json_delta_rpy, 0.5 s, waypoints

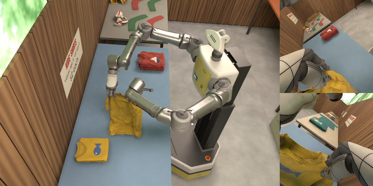R 735 -16 309, 4 7 -100, 36 93 8, 0, tips 18 45 135, 27 55 136, 7 55 136, -12 51 131. L 572 34 306, 1 8 -100, 20 98 8, 0, tips 19 -52 131, 26 -65 137, 5 -58 136, -11 -53 132. Base. Camera 877 1109 1590, -19 -64 -74, -97 23 4

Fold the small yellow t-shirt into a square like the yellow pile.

{"right": {"position": {"x": -15.5, "y": -52.7, "z": -54.7}, "rotation": {"roll": 2.8, "pitch": -0.9, "yaw": 0.0}, "thumb": {"thumb_x": 7.2, "thumb_y": 46.1, "thumb_z": -28.5}, "index": {"index_x": -9.9, "index_y": -29.7, "index_z": -16.2}, "middle": {"middle_x": -1.7, "middle_y": -16.5, "middle_z": -9.3}, "ring": {"ring_x": 0.0, "ring_y": 0.4, "ring_z": -0.3}}, "left": {"position": {"x": -16.1, "y": -53.2, "z": -54.4}, "rotation": {"roll": 2.8, "pitch": -1.0, "yaw": -0.1}, "thumb": {"thumb_x": 3.7, "thumb_y": -32.6, "thumb_z": -21.7}, "index": {"index_x": -6.0, "index_y": 30.7, "index_z": -14.7}, "middle": {"middle_x": 0.5, "middle_y": 13.8, "middle_z": -7.3}, "ring": {"ring_x": 0.0, "ring_y": 0.3, "ring_z": -0.1}}, "base": {"forward": 0.0, "left": 0.2, "turn_left": 0.0}}
